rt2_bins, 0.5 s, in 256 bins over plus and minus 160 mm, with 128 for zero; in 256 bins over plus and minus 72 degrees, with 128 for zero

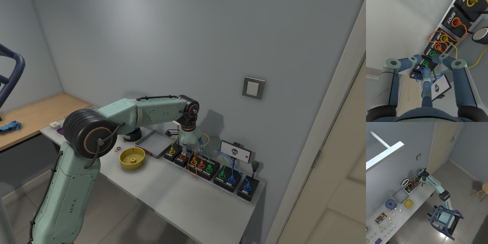R 543 -81 215, 19 0 -98, 98 1 19, 26, tips 0 -21 146, 18 10 147, -18 11 147. Base. Camera -42 -449 818, 68 49 -54, 58 -82 -1

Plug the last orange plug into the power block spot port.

0 98 127 155 128 128 128 207 128 128 128 128 128 128 128 128 128 128 128 128
